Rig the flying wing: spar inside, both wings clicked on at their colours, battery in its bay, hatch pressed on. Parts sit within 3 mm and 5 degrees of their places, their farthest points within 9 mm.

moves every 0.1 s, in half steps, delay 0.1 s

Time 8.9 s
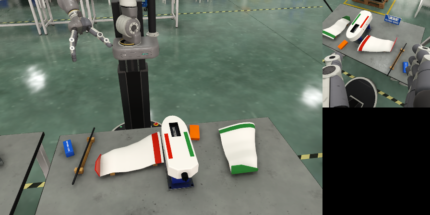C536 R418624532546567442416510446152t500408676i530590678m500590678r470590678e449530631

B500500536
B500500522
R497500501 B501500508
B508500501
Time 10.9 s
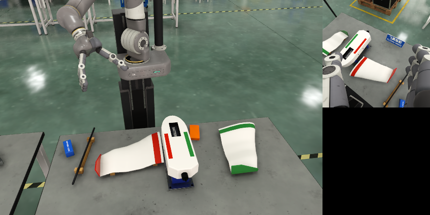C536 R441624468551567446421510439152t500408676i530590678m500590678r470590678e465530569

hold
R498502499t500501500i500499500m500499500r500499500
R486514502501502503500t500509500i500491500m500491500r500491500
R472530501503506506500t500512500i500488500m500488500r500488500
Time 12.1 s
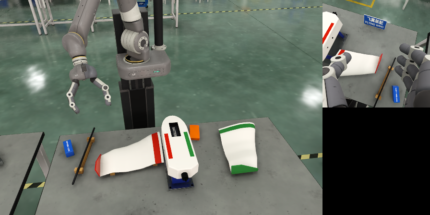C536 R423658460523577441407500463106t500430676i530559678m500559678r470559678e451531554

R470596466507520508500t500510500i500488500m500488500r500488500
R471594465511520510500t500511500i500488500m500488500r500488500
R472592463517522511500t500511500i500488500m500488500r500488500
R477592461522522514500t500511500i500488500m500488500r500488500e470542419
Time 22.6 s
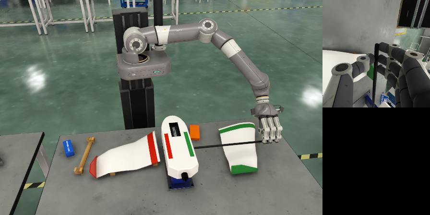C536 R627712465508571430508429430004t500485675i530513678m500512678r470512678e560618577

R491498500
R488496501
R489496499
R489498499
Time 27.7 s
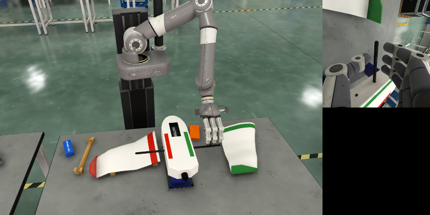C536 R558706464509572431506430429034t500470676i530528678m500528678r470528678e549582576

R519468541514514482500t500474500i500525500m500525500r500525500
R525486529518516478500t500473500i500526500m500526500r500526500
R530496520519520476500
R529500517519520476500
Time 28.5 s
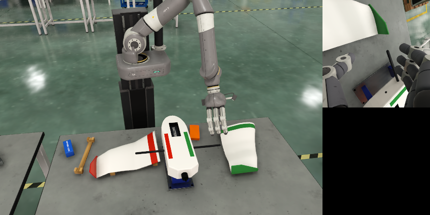C536 R570703476517583446466454418099t500438676i530560678m500560678r470560678e538565566

R532506517518524478500
R532510517519524481500
R533512515520524483500
R533512515520526483500
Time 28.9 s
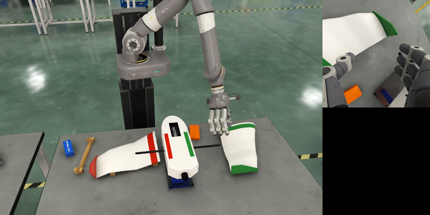C536 R577705480520587455445472422099t500438676i530560678m500560678r470560678e535562558

R530512516519528485500
R531512514518528487500
R533516515520528488500
R532518512521528490500
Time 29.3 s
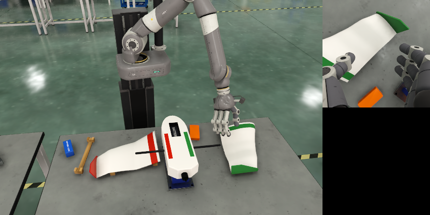C536 R585709484521591464424492435099t500438676i530560678m500560678r470560678e537565553

R532516512519528494500
R531516514520530497500
R531516514522530498500
R529518509521530499500
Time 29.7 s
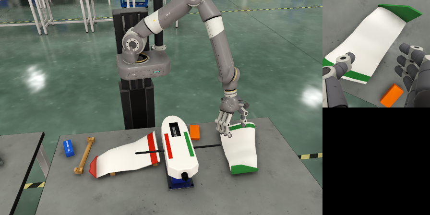C536 R592713487517595474411504454099t500438676i530560678m500560678r470560678e542571556

R528520508519530503500
R528520510521528504500
R527520509520528506500
R524522506519528507500
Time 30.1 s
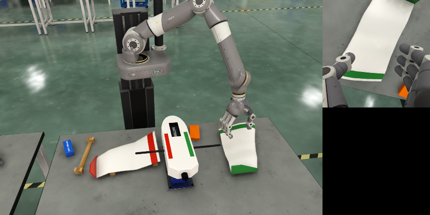C536 R598717489510598485404506474099t500438676i530560678m500560678r470560678e547579557

R526526507519528507500
R524528506518526509500
R518530505514518507500
R512528504509512505500
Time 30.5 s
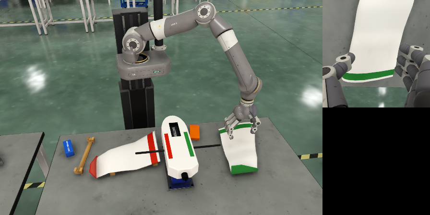C536 R603724491501600498400501496099t500438676i530560678m500560678r470560678e554594553

R505516503
R502504501503502499500
hold
hold
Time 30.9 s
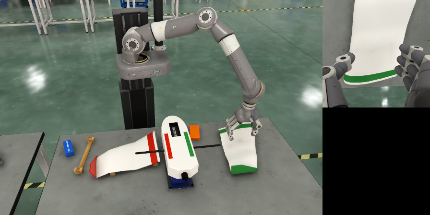C536 R604726491500600500400500499099t500438676i530560678m500560678r470560678e554597552

Rt500499500
Rt500490500i500509500m500509500r500509500
Rt500473496i500526496m500529496r500529496
Rt500455488i500546488m500541490r500541490
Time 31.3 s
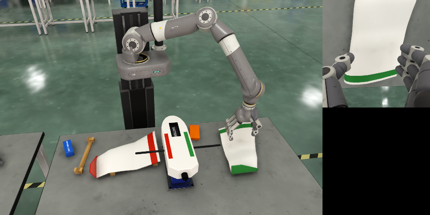C536 R604726491500600501400500499119t500428676i530570678m500571678r470571678e554597552

Rt500453481i500546484m500540487r500540487
Rt500468484i500532486m500532485r500532485
Rt500482489i500516491
hold
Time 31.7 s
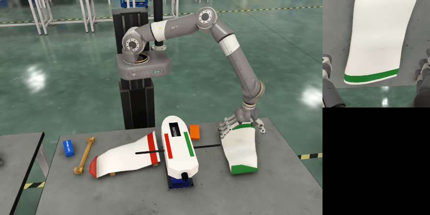C536 R604726491500600501400500499152t500386660i530616662m500615662r470615662e554597552

Rt500495495
R500502500t500499499i500499500m500499500r500499500
R500518500m500499500r500499500
R500538500
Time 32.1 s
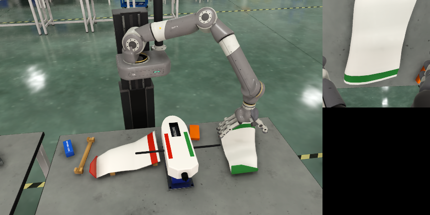C536 R604727491500600501400500499152t500381657i530617661m500616662r470616661e555598552

R500560500
R502570501
R500566500
R500552500
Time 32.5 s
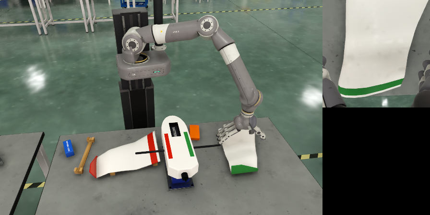C536 R604740491500600501400500499152t500381657i530617661m500615662r470615662e556605550

R499540502m500502499
R500530500
R500514500
R498504499
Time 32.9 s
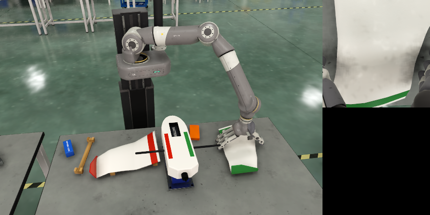C536 R604748491500600501400500499152t500381657i530617661m500617661r470615662e557613548

hold
Rt500506505i500495503m500495503r500495503
Rt500513511i500487509m500487509r500487509
Rt500513511
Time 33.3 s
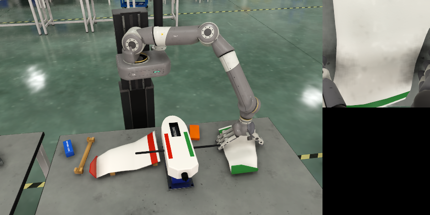C536 R604748491500600501400500499152t500386661i530612664m500612664r470611665e557613548

Rt500513510i500490507m500490507r500489508
Rt500515510i500488508m500488508r500488508
Rt500515508i500487508m500487508r500488507
Rt500502501i500487507m500487507r500499500
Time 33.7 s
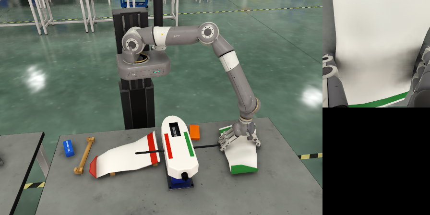C536 R604748491500600500400500499152t500398671i530600673m500600673r470601672e557613548

Rt500509504i500498500m500498500r500495502
Rt500516508i500496501m500497501r500492504
Rt500522510i500494502m500495502r500490505
Rm500493503r500489505
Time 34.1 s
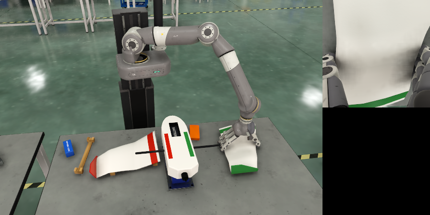C536 R604748491500600500400500499152t500399671i530600672m500600673r470602672e557613548

Ri500492503m500492503r500487505
Rt500519508
Ri500492504
hold
R499498502
R499484502
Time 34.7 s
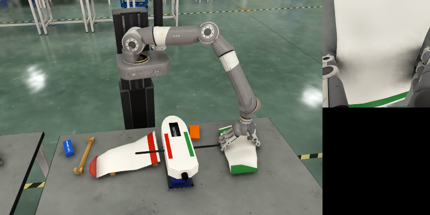C536 R604748491500600501400500499152t500399671i530600672m500600672r470601672e557613547

R500466500
R500454500
R498446499
R500430500
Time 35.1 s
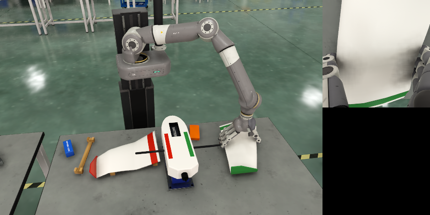C536 R604739491500600500400500499152t500400671i530600672m500600672r470601672e556605549

R500416500
R500406500t500517508i500491504r500486506
R502408496499496502500
R510430485499484502500
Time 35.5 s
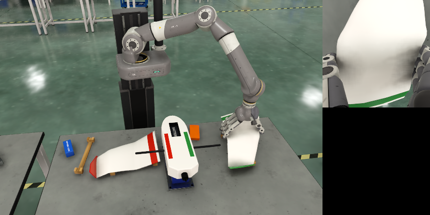C536 R604721491501600500400501499152t500399671i530600672m500600672r470601672e554595552

R517456471501470503500
R518480465501464503500
R515494467502464501500
R513500471502464501500
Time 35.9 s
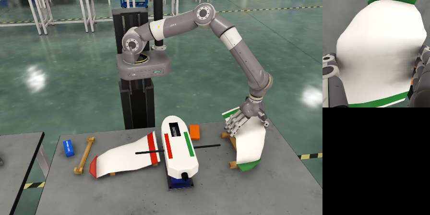C536 R608713484499600500404499473152t500399671i530600673m500600672r470601672e552592546

R512500468500464500500
R514500469500464500500
R512500468500464500500
R511502470500464500500
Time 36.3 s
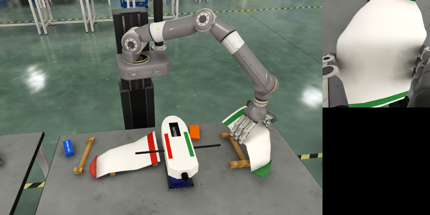C536 R611713478498600500414498450152t500399671i530600673m500600672r470601672e551595541

R510502467500464500500
R509504469501464503500
R509504466501464503500
R509502466502464501500
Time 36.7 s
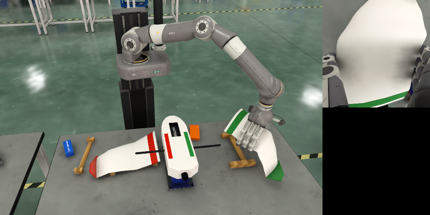C536 R613714470496600500434497425152t500399671i530600673m500600672r470601672e550603531

R509502466500464500500
R506504467500464500500r500485507
R504504466502464501500
R502504465502464501500
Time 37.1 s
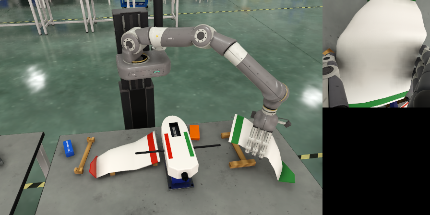C536 R615714463495600500459498409152t500399671i530600673m500600672r470600672e548610524

R501506464502464501500
R496506464502464501500
R490508463502466501500
R475514465502468501500
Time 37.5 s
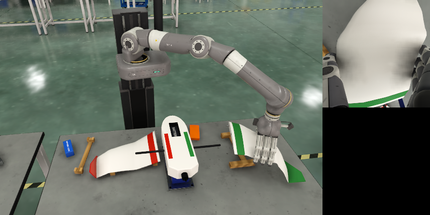C536 R614716454494600500486499401152t500399671i530600673m500600672r470600672e545619517

R462520469502472501500
R458518481500484500500
R462514491
R478506500
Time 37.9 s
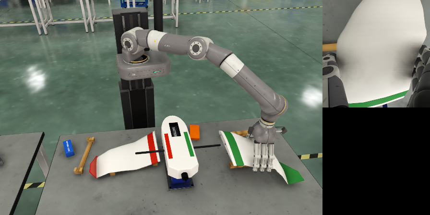C536 R606720450494600499499499400152t500399671i530600673m500600672r470600672e544617514

hold
hold
Rt500517507i500493503
R498500499
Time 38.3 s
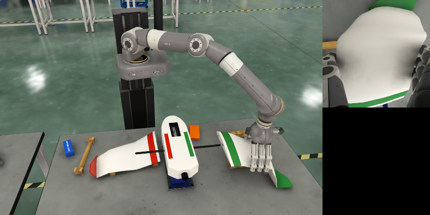C536 R604720450494600499499499400152t500399671i530600673m500600672r470600672e544614515

R492500498
R486500497
R483498498
R485498499
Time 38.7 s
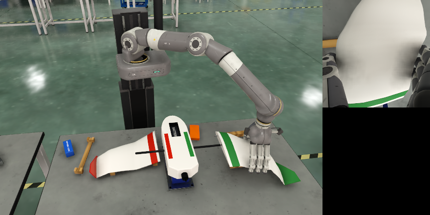C536 R602720449494600499499499400152t500399671i530600673m500599672r470600672e543611515

R487498500
R487500500
R492498498
hold
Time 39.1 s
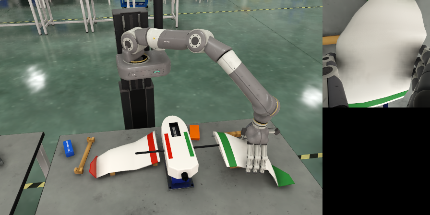C536 R599720449494600499499499400152t500399671i530600673m500599672r470600672e543609515

hold
hold
R497498501501498494500
R495494502502498488500
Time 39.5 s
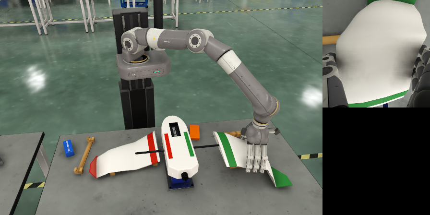C536 R599720449496600499500499400152t500399671i530600673m500599672r470600672e542607515

R492488503504500479500
R492486503505498473500
R486486502505498473500
R477488501505500478500e462450478
